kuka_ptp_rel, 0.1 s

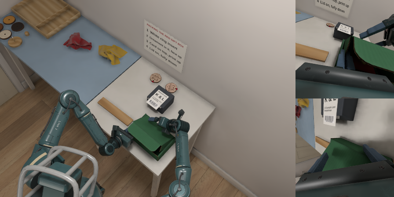R joints 95 16 -97 56 -51 62 8, 606 10 893, 4 64 -77, 40 -72 -57, 110. L joints 111 23 -131 128 -164 87 134, 506 101 886, 95 1 -31, 4 -100 9, 4. Torso joints 266. Base. Camera 60 -347 2215, 40 33 -85, 66 -76 2

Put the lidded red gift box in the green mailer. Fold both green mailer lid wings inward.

R: PTP_REL {A1 0.02, A2 0.12, A3 -0.03, A4 0.26, A5 -0.05, A6 -0.10, A7 0.11}
R: GRIP(110.0)
L: GRIP(24.8)
